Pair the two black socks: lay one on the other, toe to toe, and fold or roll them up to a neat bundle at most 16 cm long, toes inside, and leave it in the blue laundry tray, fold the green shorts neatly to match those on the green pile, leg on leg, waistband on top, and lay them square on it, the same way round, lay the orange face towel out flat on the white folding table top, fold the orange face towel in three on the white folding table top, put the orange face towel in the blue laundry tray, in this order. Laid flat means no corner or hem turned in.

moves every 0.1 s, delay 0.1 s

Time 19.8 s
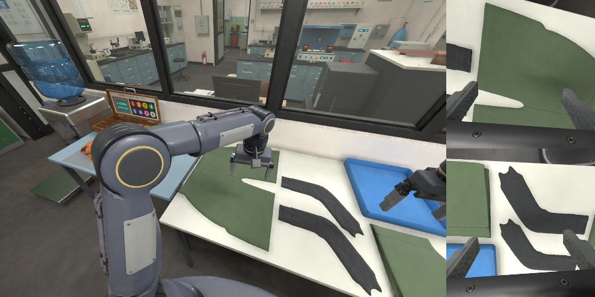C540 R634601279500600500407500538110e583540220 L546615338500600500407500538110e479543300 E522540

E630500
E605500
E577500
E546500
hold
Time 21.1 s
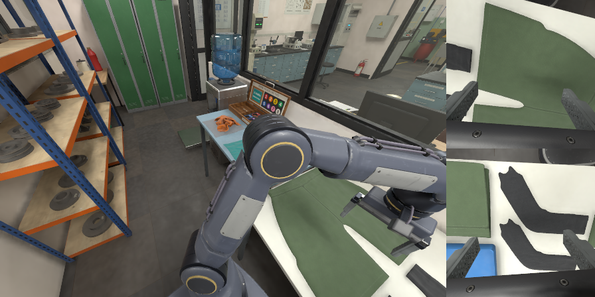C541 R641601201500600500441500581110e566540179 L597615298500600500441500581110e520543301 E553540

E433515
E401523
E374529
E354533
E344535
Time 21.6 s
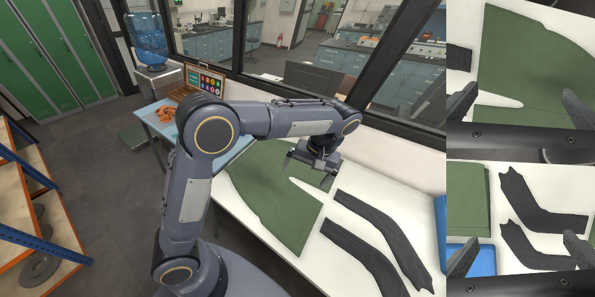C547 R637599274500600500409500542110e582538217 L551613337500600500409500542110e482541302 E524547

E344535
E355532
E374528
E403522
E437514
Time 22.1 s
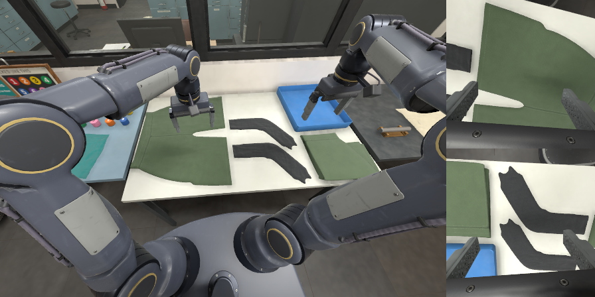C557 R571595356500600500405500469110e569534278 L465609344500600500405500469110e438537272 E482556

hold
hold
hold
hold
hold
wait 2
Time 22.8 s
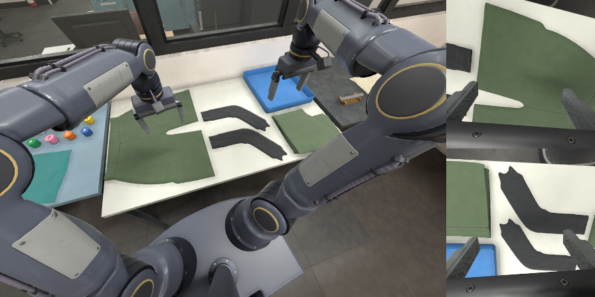C558 R556595364500600500409500459110e563534286 L452609340500600500409500458110e434537265 E475558

B500497499
B501488496
B502475493
B503462490
B503452487
B503445485
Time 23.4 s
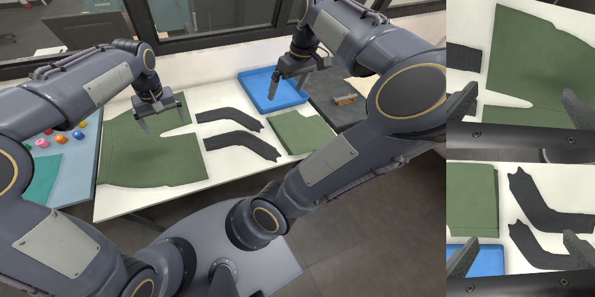C558 R556595364500600500409500459110e564534286 L452609340500600500409500458110e434537265 E475558

B503440483
B504436482
B504436482
B503437483
B503443484
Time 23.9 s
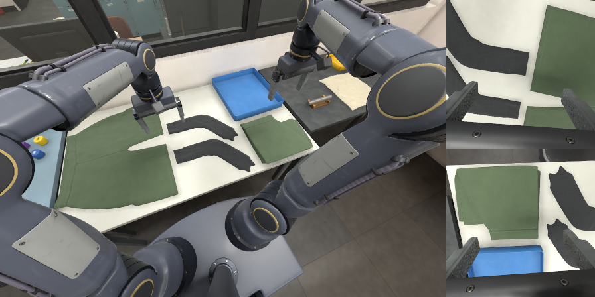C558 R556595364500600500409500459110e566534286 L452609340500600500409500458110e437537266 E475558

B503451486
B503460488
B502470491
B501483495
hold
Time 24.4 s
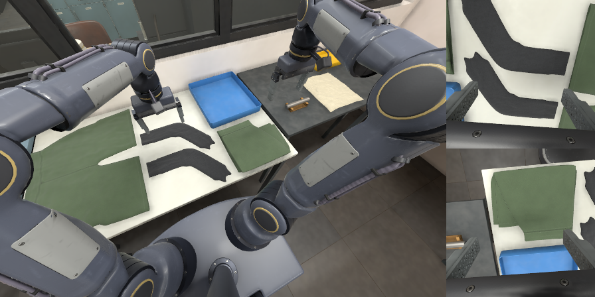C559 R555595363500600500409499459110e562534285 L452609339500600500409500458110e433537264 E475558

hold
hold
hold
hold
hold
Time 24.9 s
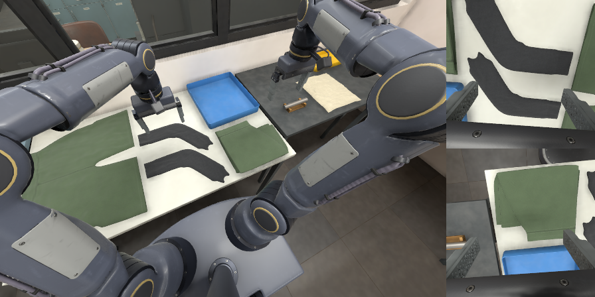C558 R556595364500600500409500459110e563534286 L452609340500600500409500458110e434537265 E475558

hold
hold
E514500
E541500
E571500
E588500
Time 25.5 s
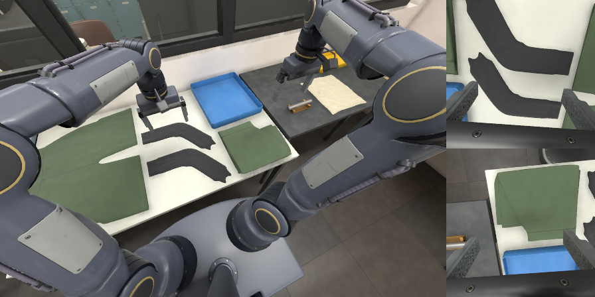C558 R573595355500600500404500471110e570534277 L467609345500600500404500471110e439537273 E483558

E582500
E557500
hold
hold
hold
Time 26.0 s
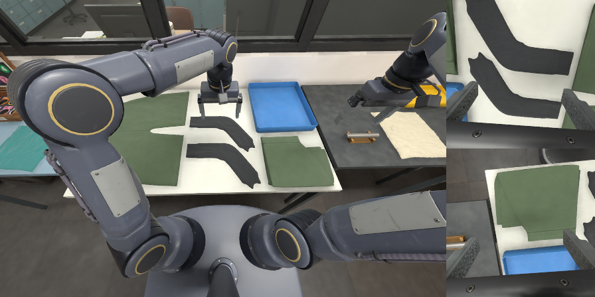C558 R606595329500600500400500500110e580534255 L501609350500600500400500500110e454537289 E500558

hold
hold
hold
R485504507500504500496 L493502509500500500496
R470509515500508500490 L487504518500500500490
R462513519500511500500 L483507524
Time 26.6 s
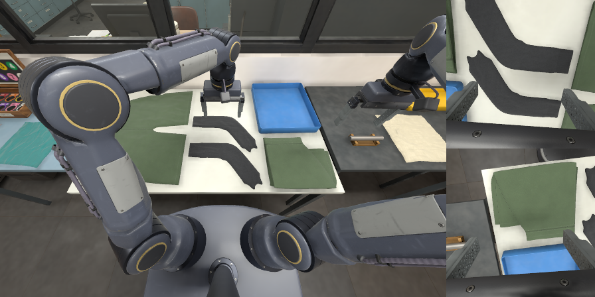C558 R600597332500600500400500507110e579534257 L500610354500600500400500501110e454538292 E500558

R460514519500512500484 L482508525500500500484
R459517519500513500500 L482511526
R458520520501513500493 L482514527501500500490
R458523521501514500500 L481517527
R457526521500515500493 L480519528500500500493
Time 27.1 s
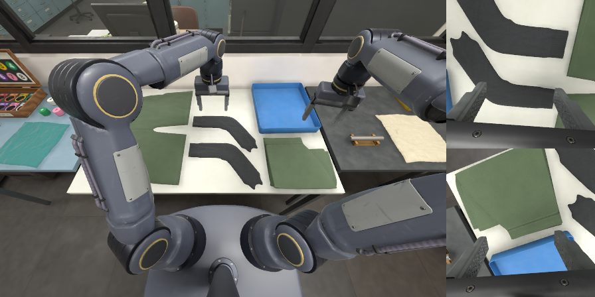C558 R578608343500600500405500531087e574533267 L490617369500600500400500501087e454543301 E500558

R458529520500515500500 L481522527
R458533520500516500493 L481526528501500500492
R461533519501516500500 L482527526
R463534517501516500493 L482528525500500500493
R465536515501516500500 L484529524
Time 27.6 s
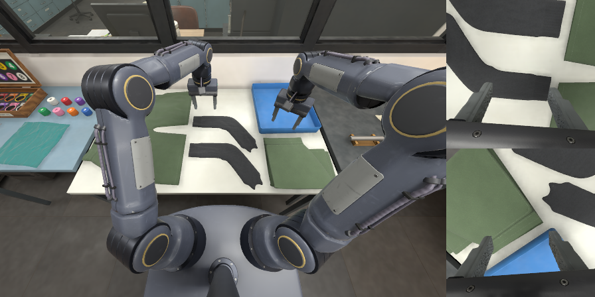C558 R557625354501600500418501557066e564535283 L481631384500600499400500501065e454553313 E500558

R468538514500516501493 L485530523501501499494
R471537512500515501500 L486530520
R474536511501513500497e473513527 L486530518501500500496
R476538509501511500500 L488532517
R479539508501508500497 L489534516500500500497
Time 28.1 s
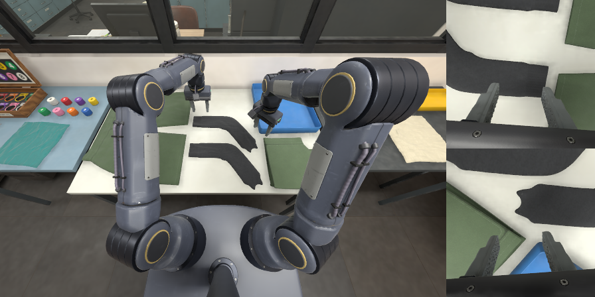C558 R541649362500600500437500578053e550542298 L473650397500600500400500501052e453566323 E500558

R483539507500506500500 L491536513500500500500
R486538505500506500497 L492535511
R487537504501506501500 L492534510
R489533503501505501500 L494530508
R494519501 L497518504
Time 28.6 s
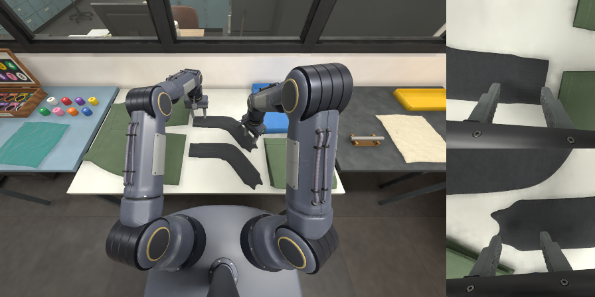C559 R534667365500600500445500583050e542552310 L469667402500600500400500501052e453579331 E500558

L499505500501500500497
R500499499
hold
hold
hold
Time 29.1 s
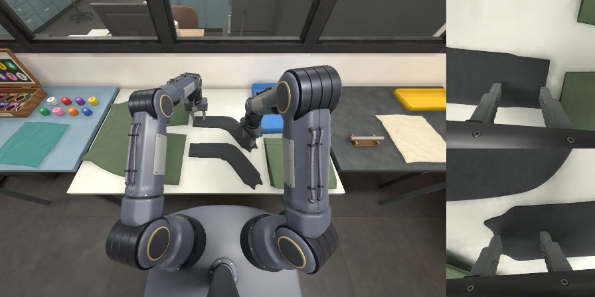C559 R534669365500600500445500584050e541553311 L469669402500600500400500501049e453580331 E500558

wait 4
R501498498
L501498498
R500499499
L500499499
hold
hold
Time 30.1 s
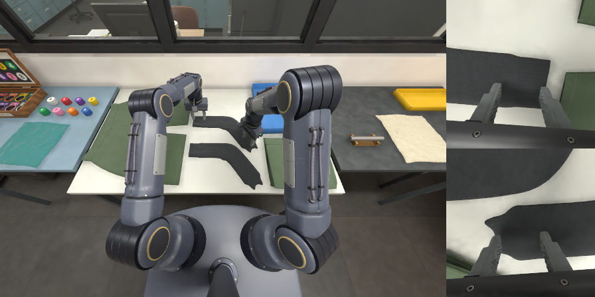C559 R534668365500600500445500584050e541553311 L469668402500600500400500501049e453579331 E500558

R500502499 L500502499
R500506500 L500506499
R500508500 L500508499
R500509500 L501508499
R500508500 L501508499
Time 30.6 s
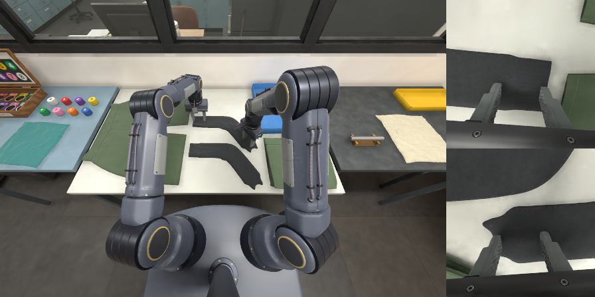C559 R534671365500600500445500583050e541554313 L469671402500600500400500501049e453581332 E500558

R499507500 L500507500
R499504499 L500504500
R500501499
L500499499500500500500
hold
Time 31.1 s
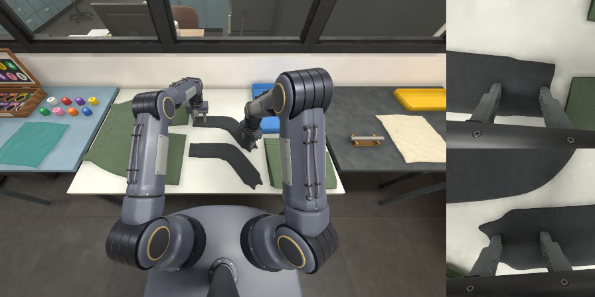C559 R534674365500600500445500584050e540556314 L469674403500600500400500501049e453583332 E500558

hold
R500500499 L500500499
R500501499 L500501499
R500502499 L500502499
R500503499 L500503499
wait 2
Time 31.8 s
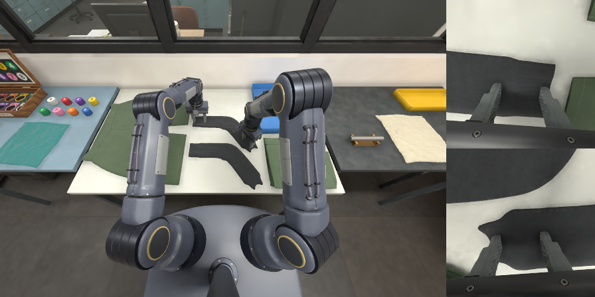C558 R533674366500600500445499584050e540556314 L469674403500600500400500501049e453583333 E500558

R500502499500500500492 L500502499500500500493
hold
hold
L500502499500500500504
L500502499500500500505
hold
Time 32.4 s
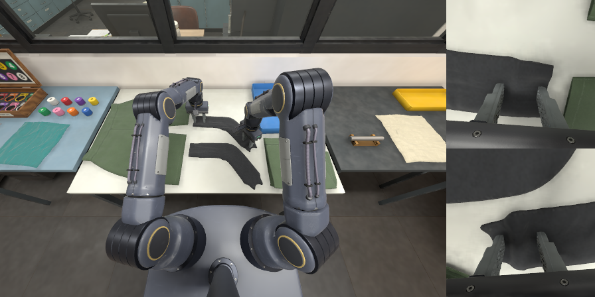C558 R533674366500600501445499584042e540556314 L469674403500600500400500501043e454583333 E500558

R500502499499500499494 L500502498500500500493
R500501499 L500501498
R501501498500500500500
hold
R500501499500500500494 L500501499499500500494
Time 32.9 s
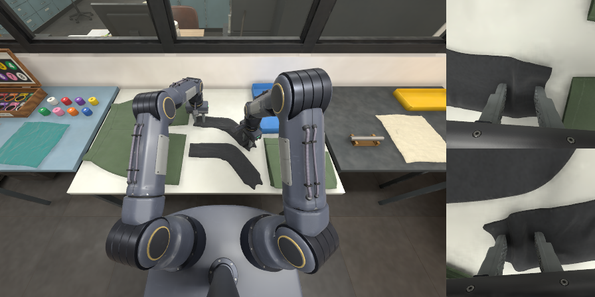C558 R533674365500600500445500583036e540556314 L469674403500600501400500501036e454583333 E500558

R500501499
hold
hold
R501501498500500500493 L500501498500500500493
hold
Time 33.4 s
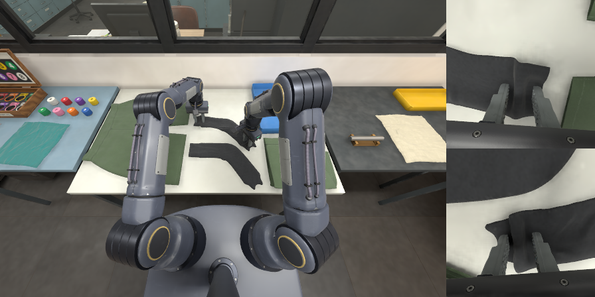C558 R533674365500600501445500583024e540556314 L469674403500600500400500501023e454583333 E500558

hold
hold
R500501499499500500494 L500501499500500500494
hold
hold
hold
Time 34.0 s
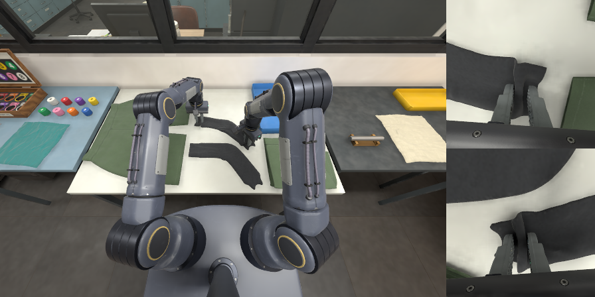C558 R533674366500600500445500583018e540556314 L469674403500600500400500501018e454583333 E500558

R501501498500500499494 L500501499500500500493
hold
hold
hold
R501501498500500500495 L500501499500500500496
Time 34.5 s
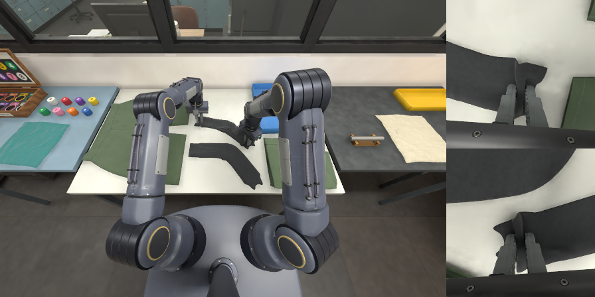C558 R533674365500600500445500583012e540556314 L469674403500600500400500501011e454583333 E500558

hold
R501501499500501500503
hold
R500501499500500500495
hold
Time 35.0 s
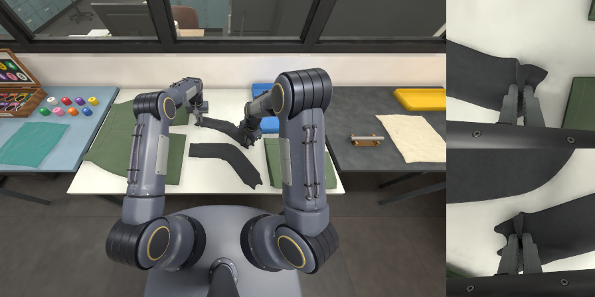C558 R533674365500600500445500584006e540556314 L469674403500600500400500501007e454583333 E500558

hold
hold
hold
hold
hold
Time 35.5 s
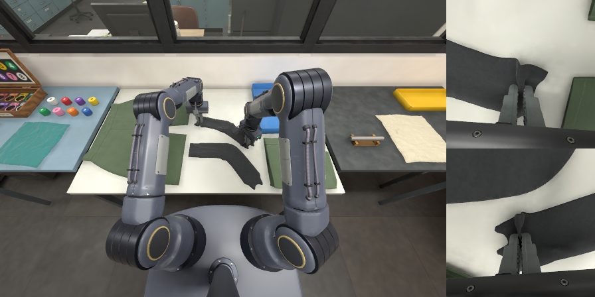C558 R533674366500600501445499584003e540556314 L469674403500600500400500501007e454583333 E500558

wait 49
R500491498 L501491497
R498480498 L503480496
R498473498 L505472494501500500495
R498471498 L506471492
R499472497 L507472490500500500500
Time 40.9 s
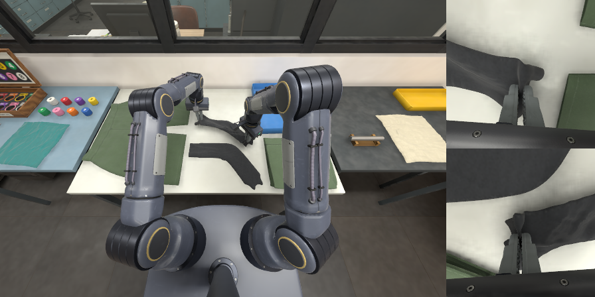C559 R532664365500600501445499584003e541551309 L471664401500600500400500501006e454576329 E500558

R499475496 L507475488
R500479494 L508478486
R501482491 L509481483
R503484485 L510484479
R505485479 L510485475
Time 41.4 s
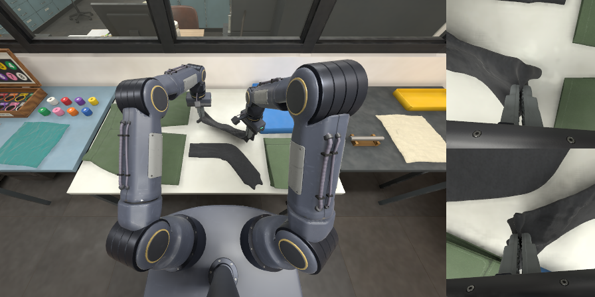C559 R533653361500600501445500584003e543544301 L476653393500600500400500501003e454565323 E500558

R506487473499500500500 L510487472
R507489469 L510488469
R508491467 L510491468
R509493466 L509493468
R508496468 L508496471
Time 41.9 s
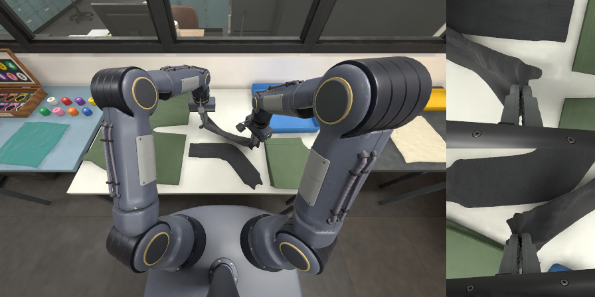C558 R537648345500600500445500584003e549536288 L481648377500600500400500501003e454553313 E500558

R507498472 L508498474
R505499483 L504499484
hold
hold
hold
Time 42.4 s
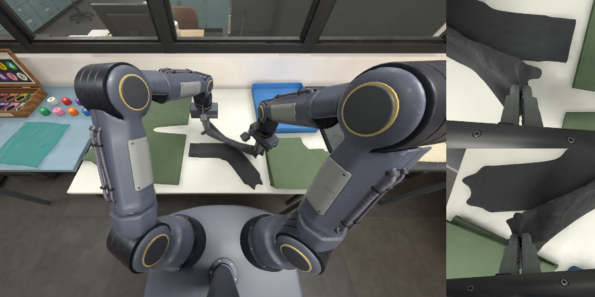C558 R539648338500600500445500584003e552534283 L483648370500600500400500501003e453549309 E500558

L500499499
hold
hold
hold
hold
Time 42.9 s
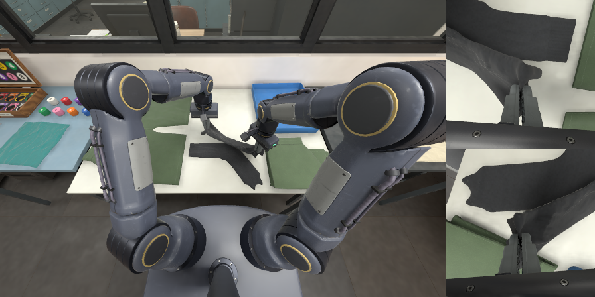C558 R539648338500600500445500584003e552534283 L483648370500600500400500501003e453549309 E500558

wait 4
R499504497 L499504497
R498509496 L499509496
R497512495 L498512495
R497513494 L497513494
R497514492 L496514493
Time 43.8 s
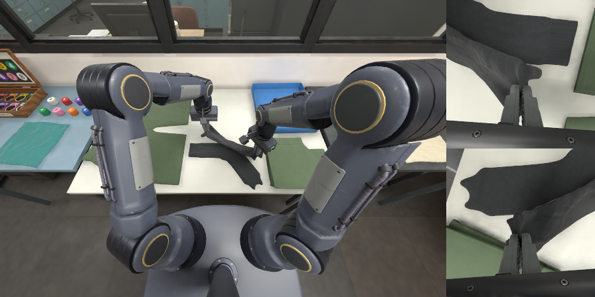C558 R538652336500600500445500584003e550535285 L482652368500600500400500501003e453550310 E500558

R496513492 L496514492
R496513491 L495513491
R495513489 L493513490
R495513487 L492512489
R495512486 L491512489
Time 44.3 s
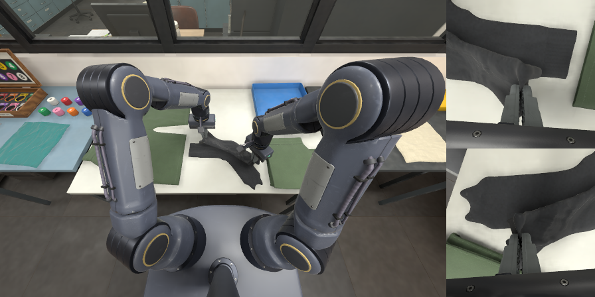C558 R535660331500600500445500584003e547537288 L479660364500600500400500501003e452550310 E500558

R496512486 L491512488
R495511487 L491512488
R495511488 L493511489
R495512489 L495511490
R494512492 L497512491
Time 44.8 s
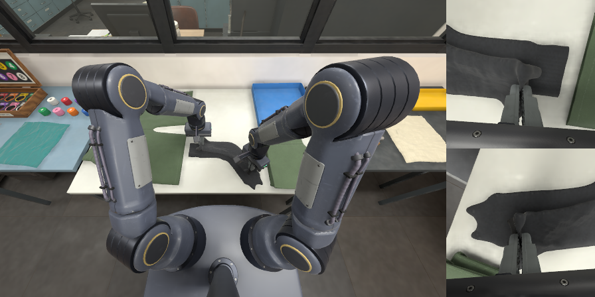C558 R533667325500600500445500584003e543538291 L475667358500600500400500501003e451551310 E500558

R494511493 L498511491
R495510494 L499510492
R495509495 L500509492
R497506497 L500505495
L500501498
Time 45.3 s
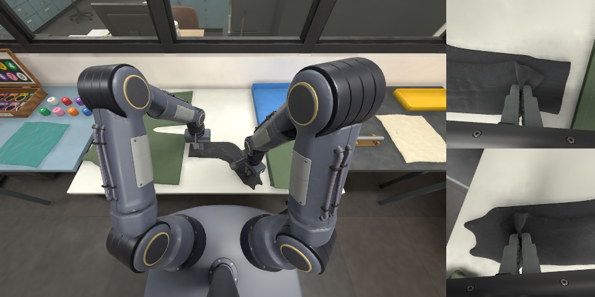C558 R530672322500600500445500584003e539541295 L474672355500600500400500501003e452552312 E500558

hold
hold
R499500498 L499500498
R499501497 L498501497
R499502496 L497502497
R499502496 L497503497
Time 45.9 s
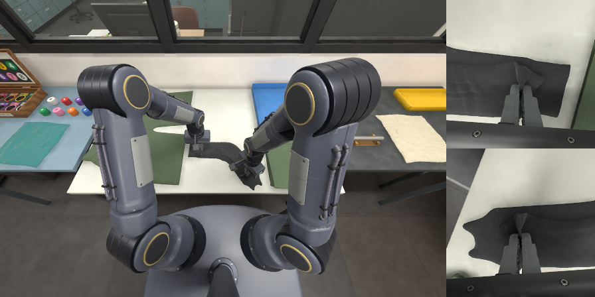C558 R530673322500600500445500584003e539541295 L473673354500600500400500501003e452552312 E500558

R499502496 L498503497
R499502497 L498502497
R500501498
hold
hold
R501500498500500500510 L498501498500500500510
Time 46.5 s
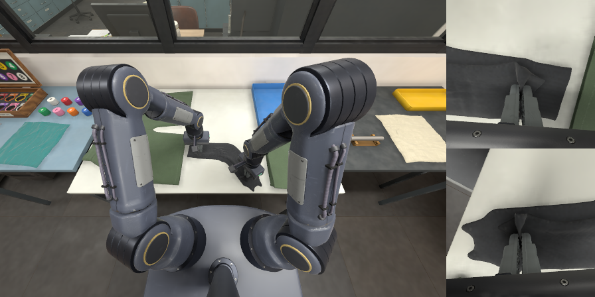C558 R529673321500600500445500584003e538541295 L473673354500600500400500501003e451552312 E500558

R502500496500500500511 L496501498500500500511
R502500496 L495501499
R502500496500500500515 L495501499500500501518
R502500496 L496501499
R502500496500500500508 L497500499500500500513
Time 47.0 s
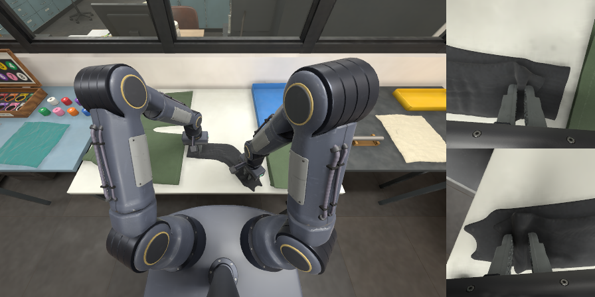C558 R530673319500600500445500584021e539541295 L471674354500600500400500501021e451552312 E500558

R502500496 L496500499
R502500497500500500507 L496500499500500500507
R502500496 L496500499
R502500496501500500507 L497500499500500500507
R502500496 L496500499
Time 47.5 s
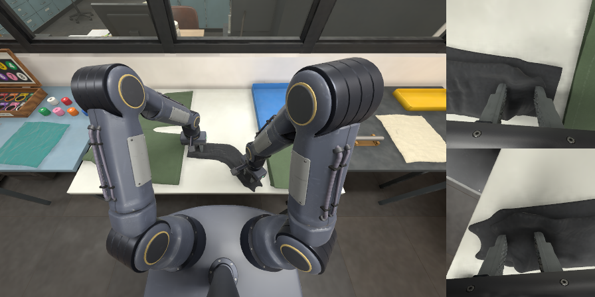C558 R531673318500600500445500584042e539540294 L469674353500600500400500501042e449551311 E500558

R502500496500500500508 L496500499500500500508
R502500496 L496500500
R502500497 L497500500
hold
R501500498
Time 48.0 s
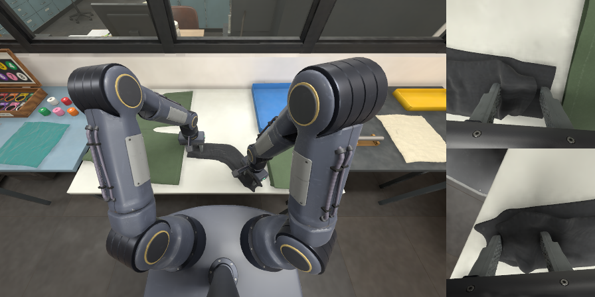C558 R532674316500600500445500584051e540540294 L467674354501600500400501501050e448551311 E500558

hold
hold
R500500499500500499497
R500500499500500499496
R500499499500500500509 L500499499
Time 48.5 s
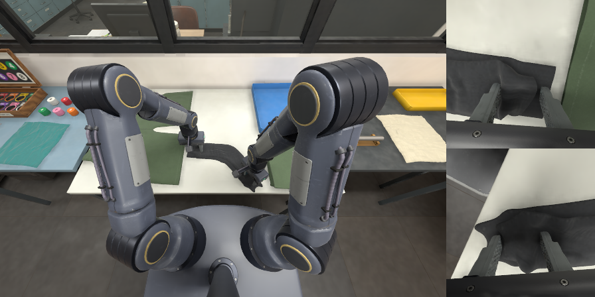C558 R532674316500600500445500584047e539540293 L467674354501600500400501501050e448551311 E500558

R500496500 L500494499
R499492501 L500489499
R498488502 L500485499
R498487502 L500484499
R499486502 L500483499
